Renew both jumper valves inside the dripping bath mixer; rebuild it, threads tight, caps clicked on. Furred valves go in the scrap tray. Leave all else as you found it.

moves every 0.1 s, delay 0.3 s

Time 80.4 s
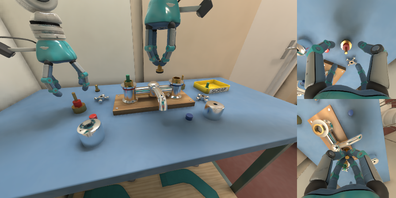C530 R510509326500600500412500452005t500492621i510500622m500510622r492500622e579462311 L439528325500600500400500509076t500545623i544500623m500455623r455500623e407436274

R525515523
R515519513
R506517505
R501510501
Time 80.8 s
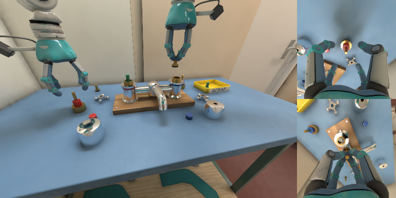C530 R525510340500600500412500452005t500492621i510500622m500510622r492500622e589461309 L439528325500600500400500509076t500545623i544500623m500455623r455500623e407435274

R500503499
hold
hold
R500498499
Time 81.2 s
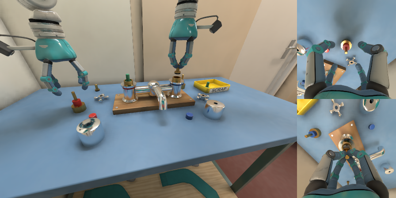C530 R527516342500600500412500452005t500492621i510500622m500510622r492500622e591465309 L439528325500600500400500509076t500545623i544500623m500455623r455500623e407435273

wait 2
R500502499
R500506499i462501462m501463464r536501465
R500507499
R500506500
R500505499
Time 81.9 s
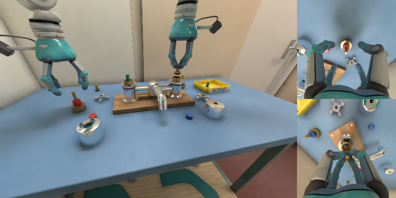C530 R527516342500600500412500452005t500492621i510500622m500510622r492500622e591465309 L439528325500600500400500509076t500545623i544500623m500455623r455500623e407435273

R500504499
R500502499
hold
hold
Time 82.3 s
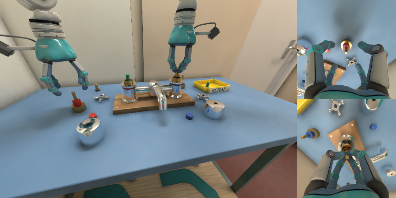C530 R527520342500600500412500452005t500492621i510500622m500510622r492500622e591467309 L439528325500600500400500509076t500545623i544500623m500455623r455500623e407435273

Rt501524481i462501462m501463464r536501465
Rt501524481i462501462m501463464r536501465
R500500499t501524481i462501462m501463464r536501465
R500502499t501524481i462501462m501463464r536501465
R500503499t501524481i462501462m501463464r536501465
R500502499t501524481i462501462m501463464r536501466
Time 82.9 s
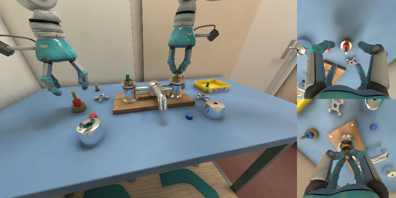C530 R527521342500600500412500452005t500492621i510500622m500510622r492500622e591468309 L439528325500600500400500509076t500545623i544500623m500455623r455500623e407435273

R501501499t501524481i462501462m502463464r536501466
Rt501524481i462501462m502463464r536501466
Rt501524481i462501462m502463463r536501465
R500500499t501524481i462501462m502463464r536501466
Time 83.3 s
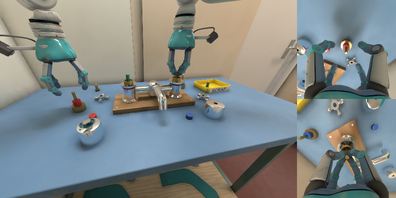C530 R527522343500600500412500452005t500492621i510500622m500510622r492500622e591468309 L439528325500600500400500509076t500545623i544500623m500455623r455500623e407435273

Rt501519487i468501474m502469475r530501476 L500497500t500496500i496500500m500504500r504500500
Rt500507496i487501493m501488493r512501493 L500488507t500488500i488500500m500512500r512500500
R500499499t500499500i501500500m500501500r499500500 L499480517501500500500t500488500i488500500m500512500
Rt500498500i502500500m500502500r498500500 L499485529505500500500t500488500i488500500m500512500r512500500
R500499499t500497500i503500500m500503500r497500500 L498497538508500500500t500491500i488500500m500512500r512500500
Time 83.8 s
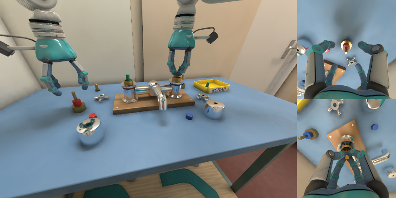C530 R527522343500600500412500452005t500491621i510500622m500510622r492500622e591468309 L439527325500600500400500509075t500544623i544500623m500456623r455500623e407435274

R500493499t500497500i503500500m500503500r497500500 L498506542510500500500i495500500m500505500r506500500
R500485499t500487500i513500500m500513500r485500500 L498510542511500499500t500495500i495500500m500505500r506500500
R496474498t500488501i511500500m500511501r487500500 L499513540512500499500t500496498i495500498m500505498r506500498
R490468497 L498516537512500500500t500490496i486500495m500514495r515500495
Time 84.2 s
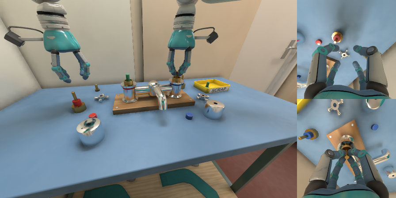C530 R527522343500600500412500452011t500488622i513500623m500512622r489500623e591468309 L438523337500600506400499509047t500530623i531500623m500469623r469500624e410438276

R477473495 L498518531511501500500t500497499i497500499m500503499r504500499
R466483492m500502500 L499517522510500500500t500494499i493500498m500507498r508500498
R460492490e466494505 L500510511507500500500t500505503i505500503m500495503r494500503
R459497490e464496504 Lt500504502r494500502
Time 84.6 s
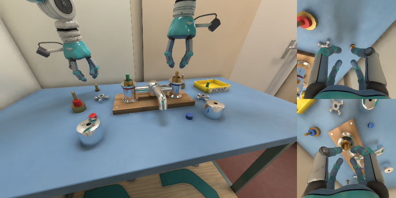C530 R525513342500600500412500452033t500477623i523500623m500523623r477500623e589464309 L437529355501598522400499508033t500523622i523500622m500477622r477500622e414449281

R458500490e463498502
R458502491e461502501 L500499499i503500501
R459503491e461504499 Lt500501500
R460503491e464502496
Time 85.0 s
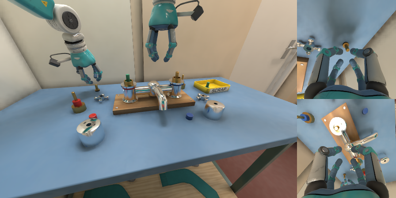C530 R509509339500600500412500452035t500476623i524500623m500524623r475500623e575462311 L437534362501595531400498509031t500523623i522500622m500478622r479500623e416454282

R465504491
R471503493
R483501495
hold
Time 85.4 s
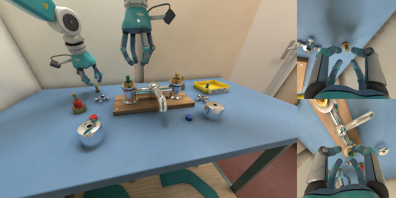C530 R491512335500600499412500452036t500476623i525500623m500525623r475500623e558463311 L437535362501595531400498509035t500525623i524500623m500476623r475500623e416455282

hold
hold
hold
hold
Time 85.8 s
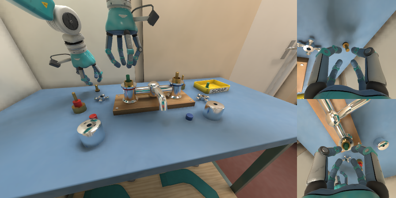C530 R483513334500600499412500452036t500476623i525500623m500525623r475500623e551463310 L437534362501595531400498509035t500525623i525500623m500476623r475500623e416454282

hold
R500507499t500505500i495500500m500495500r505500500 L499506502t500495500i495500500m500505500r505500500
R499515499 L498513504
R499518499m500495500 L499517505t500497500i497500500m500503500r503500500
R500517499t500503499i495500498m500495498r505500498 L500515506t500493497i489500496m500511496r511500496
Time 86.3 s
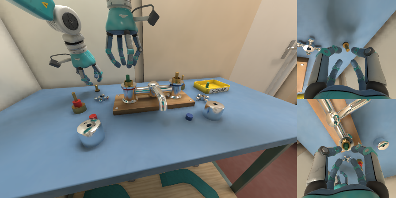C530 R483513334500600500412500452035t500476623i524500623m500525623r475500623e551463310 L437535362501595531400498509035t500525623i525500623m500476623r475500623e416454282

R501513499t500509496i487500494m500487494r513500494 L501511504t500499499i498500499m500502499r501500499
R501507499t500503499i496500499m500496499r504500499 L500506502t500499500m500500501r501500500
R500502499t500506498i492500497m500492497r508500497 L500502501i503500502m500496502
Rt500495502i506500503m500506503r494500503 Lt500501501i502500501
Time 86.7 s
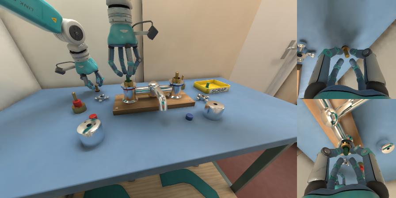C530 R483521333500600499412500452024t500481623i519500622m500519622r481500622e551468310 L437542365501595531400498508021t500518622i517500622m500483622r482500622e418462284

Ri506500503m500506503 Lm500499500
Rt500495502m500507503
Rt500502501i499500501m500499501r501500501 Lt500496500i496500500m500505500r503500500
Ri496500501m500496501r503500501 L500499499t500495500r504500500
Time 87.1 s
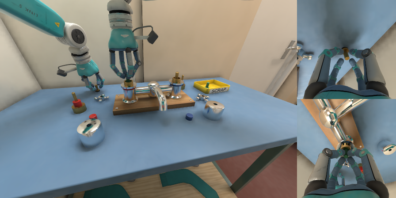C530 R483522334500600500412500452016t500484622i514500621m500514621r486500621e551469310 L437544365501595531400498509024t500519623i519500623m500481623r481500623e419464284

R500499499t500505500i495500500m500495500 Li495500500m500505500r504500500
Rt500505500i495500500m500495500r504500500 Lt500495500i495500500m500506499r504500500
Rt500505500i494500500m500494500r505500500 Lt500495500i495500500m500506500r504500500
Rt500505500i495500500m500495500r505500500 Li495500500m500505500r505500500
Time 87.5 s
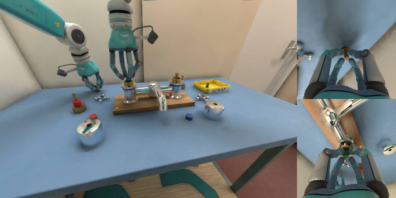C530 R483522334500600500412500452018t500484623i516500623m500516623r484500623e551469310 L437544365501595531400498509018t500515623i516500623m500484624r483500623e419464284

Rt500499500i494500500m500494500r505500500 Lt500495500i495500500m500505500r505500500
Rt500501499i498500499m500498499r502500499 Lt500501500i499500500m500500499r505500500
R500498500t500513493i482500489m500482489r517500490 L500498499t500493496i490500494m500511494r509500495
R500490500t500525484i468500474m500469474r531500475 L500492499t500481487i474500481m500527480r525500482
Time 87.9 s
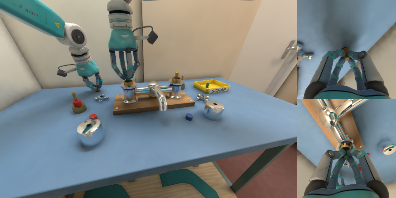C530 R483523334500600500412500452009t500488624i511500624m500511624r488500624e551469310 L437544365501595531400498509009t500511624i512500624m500489624r487500623e419464284

R501479499501499500500t500530476i461500461m500462462r538500463 L502483498t500472478i463500466m500538466r535500467
R507470501501497500500i463500463 L512475491499500500500t500471477i462500463m500539463r536500465
R516468505500494500500i464500464m500464464 L522472485498500500500t500472477m500538463
R531475511499493500500m500464465 L529471481498500500500r535500467
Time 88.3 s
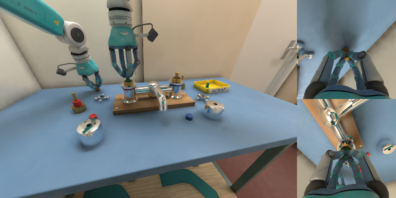C530 R483520334500600500412500452005t500489623i508500623m500508623r489500623e551468310 L437542365501595531400498508006t500510623i510500623m500490623r490500622e419463284

R544484516500493500500t500528477 L532472478497500500500
R551493518500493500500 L535473476497500501500
R551497518500493500500e543496501 L537474476497500500500e509484498
R551501518499493500500e541497499 L536475475497500500500e516475493
